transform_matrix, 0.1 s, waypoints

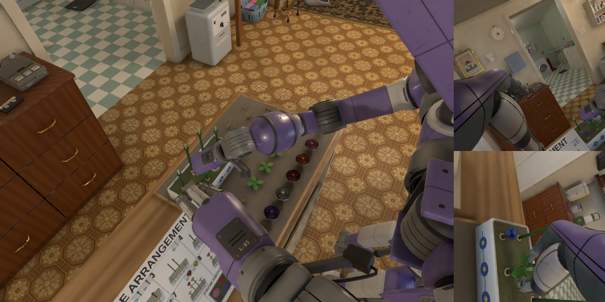R 583 77 120, 26 -31 -91, 76 65 0, 16, tips 15 25 125, 15 69 125, 6 43 70, -10 40 63. L 343 350 501, 40 -27 -88, -83 29 -47, 96, tips 15 12 123, 21 -106 124, 4 -106 125, -13 -107 122. Base. Camera 223 503 909, 33 -52 -78, -88 -46 -7
right matrix: -0.595 0.760 0.261 0.583 0.693 0.650 -0.312 0.077 -0.407 -0.005 -0.914 0.120; gripper: 0.016; thumb: 0.015 0.025 0.125; index: 0.015 0.069 0.125; middle: 0.006 0.043 0.070; ring: -0.010 0.040 0.063
left matrix: -0.383 -0.832 0.402 0.343 -0.918 0.294 -0.266 0.350 0.103 -0.471 -0.876 0.501; gripper: 0.096; thumb: 0.015 0.012 0.123; index: 0.021 -0.106 0.124; middle: 0.004 -0.106 0.125; ring: -0.013 -0.107 0.122
base: 0.000 0.000 0.000

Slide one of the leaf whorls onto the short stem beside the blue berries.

right matrix: -0.595 0.760 0.262 0.574 0.694 0.649 -0.312 0.073 -0.407 -0.004 -0.913 0.147; gripper: 0.021; thumb: 0.015 0.019 0.125; index: 0.015 0.075 0.125; middle: 0.006 0.043 0.071
left matrix: -0.380 -0.832 0.403 0.342 -0.919 0.293 -0.263 0.349 0.101 -0.470 -0.877 0.502
